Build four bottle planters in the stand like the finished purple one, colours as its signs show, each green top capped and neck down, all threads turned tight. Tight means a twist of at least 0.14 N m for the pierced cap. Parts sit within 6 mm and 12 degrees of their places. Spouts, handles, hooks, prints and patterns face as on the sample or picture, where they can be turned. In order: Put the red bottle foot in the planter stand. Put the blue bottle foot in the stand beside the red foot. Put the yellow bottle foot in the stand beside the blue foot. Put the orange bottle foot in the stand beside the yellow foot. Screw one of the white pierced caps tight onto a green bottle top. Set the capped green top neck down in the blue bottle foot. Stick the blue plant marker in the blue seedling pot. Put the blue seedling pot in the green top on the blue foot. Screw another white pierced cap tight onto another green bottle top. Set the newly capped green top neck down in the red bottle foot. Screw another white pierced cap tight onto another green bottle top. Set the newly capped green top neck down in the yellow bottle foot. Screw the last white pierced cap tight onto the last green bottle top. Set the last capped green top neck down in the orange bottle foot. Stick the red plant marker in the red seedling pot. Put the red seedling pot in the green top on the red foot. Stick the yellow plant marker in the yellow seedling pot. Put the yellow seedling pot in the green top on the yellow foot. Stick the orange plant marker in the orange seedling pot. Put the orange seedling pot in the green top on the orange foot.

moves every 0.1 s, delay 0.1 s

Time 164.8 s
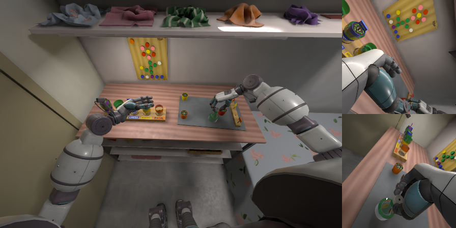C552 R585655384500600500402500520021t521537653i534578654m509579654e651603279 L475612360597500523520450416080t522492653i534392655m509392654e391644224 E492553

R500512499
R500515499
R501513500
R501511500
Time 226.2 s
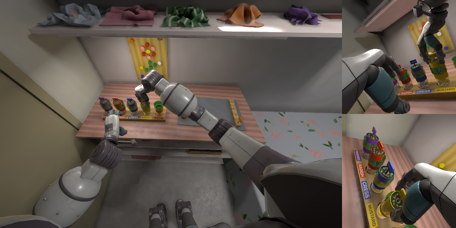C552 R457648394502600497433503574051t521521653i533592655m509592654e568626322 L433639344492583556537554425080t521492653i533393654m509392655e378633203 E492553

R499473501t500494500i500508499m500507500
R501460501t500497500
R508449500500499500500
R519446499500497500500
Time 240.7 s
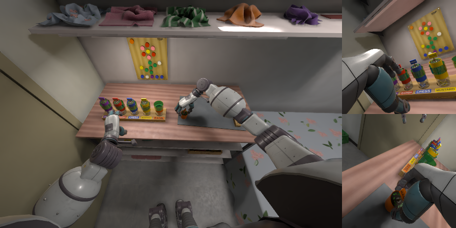C552 R529671388500600499402500483046t521525653i534591654m509591654e617618307 L433639344492583556537554425080t521492653i533393654m509392655e378633203 E492553

R476470502500514500500t501509499
R466462503500520500500
R459456504501524500500
R455454504501526500500
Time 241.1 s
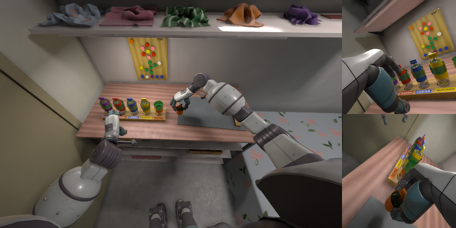C552 R518657390501600499400501505046t522524653i533590654m509591655e616618309 L433639344492583556537555425080t521492653i533393654m509392655e378633203 E492553

R454455503500527500500
R454454504500527501500
R455454504500527501500
R454454504501527500500
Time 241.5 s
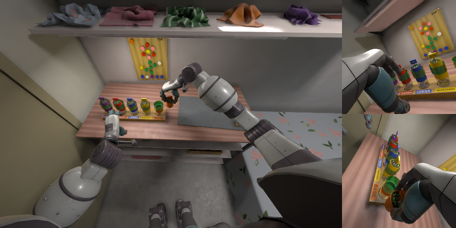C552 R499639391501600498409501542046t522524653i533590654m509591655e607618315 L433639344492583556537554425080t521492653i533393654m509392655e378633203 E492553

R455461504501526500500
R463486503501521500500
R474513502500515500500
R488528500500508500500
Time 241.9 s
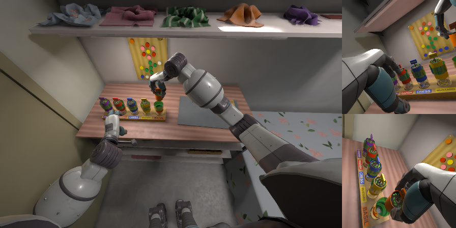C552 R483628393501600499428501569046t522524653i533590654m509591655e592618323 L433639344492583556537554425080t521492653i533393654m509392655e379633204 E492553

R497525500
R502515500
hold
hold
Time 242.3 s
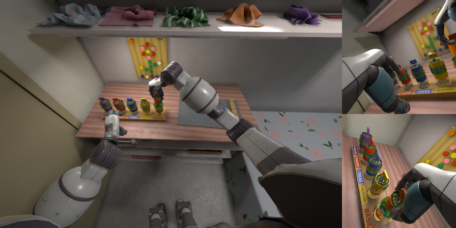C552 R481636393500600499431501573046t522524653i533590654m509591655e589623320 L433639344492583556537554425080t521492653i533393654m509392655e378633203 E492553

hold
R500506500499499499500t500508499i500497500m500496499
R500512501499499498500t500506499i500498500m500497499
R500518501499499498500t500505500m500498500
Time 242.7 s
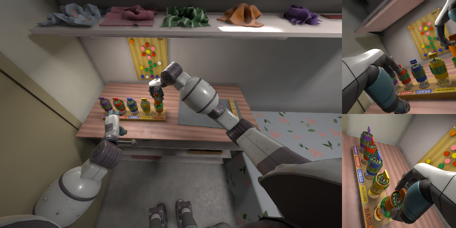C552 R481638393501600498431502572046t522524653i534590655m509591655e589623320 L433639344492583556537554425080t521492653i533393654m509392655e378633203 E492553

R500519500t500504500i500498500
R500519500t500503500i500499500
R500517500m500498499
R500514500t500503499
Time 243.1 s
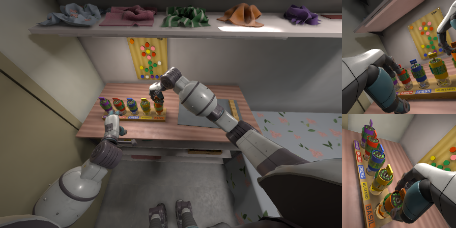C552 R481645393502600498430503572047t522524654i534591655m509591655e589624318 L433639344492583556537554425080t521492653i533393654m509392655e378633203 E492553

R500510499t500502499m500499499
R500505500
hold
hold
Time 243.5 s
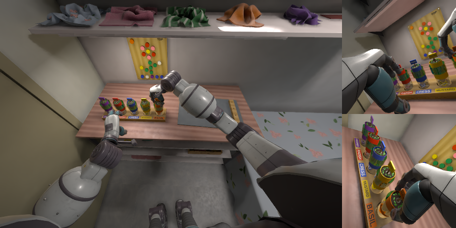C552 R481649393502600498430503572047t522523653i534591655m509591654e589626316 L433639344492583556537555425080t521492653i533393654m509392655e378633203 E492553

hold
Rt500501500i500499500
R500500500t500501500i500501500m500500501
R500499500t500499500m500501500
hold
R500498500t500498500i500501500m500502500
R500497500t500498500i500502500m500502500
R500492500t500495500i500506500m500505500
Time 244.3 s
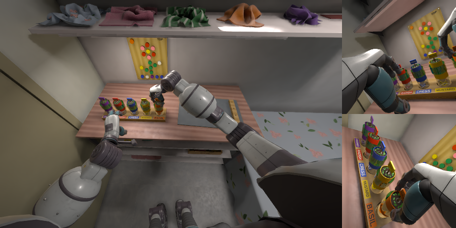C552 R481648393502600498430503572051t521522653i534592655m509593654e589626316 L433639344492583556537554425080t521492653i533393654m509392655e378633203 E492553

R501486500t500494500i500508500m500506500
R507475500500499501500t500496500m500505500
R517467498500497501500i500503500m500503500
R533462496500494501500
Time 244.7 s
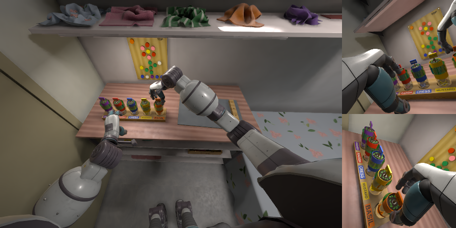C552 R483641393502600498429503571063t521516653i534600655m509599654e590624318 L433639344492583556537554425080t521492653i533393654m509392655e378633203 E492553

R545461494500493501500
R549465494500493501500
R544471494500493500500
R534478496500494500500
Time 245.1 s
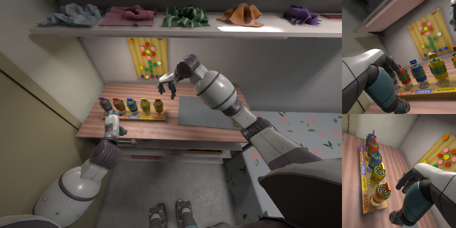C552 R500626391501600499423501564063t521516653i534600655m509599654e603618318 L433639344492583556537555425080t521492653i533393654m509392655e378633203 E492553

R523484498499496500500
R512492498499498500500
hold
hold
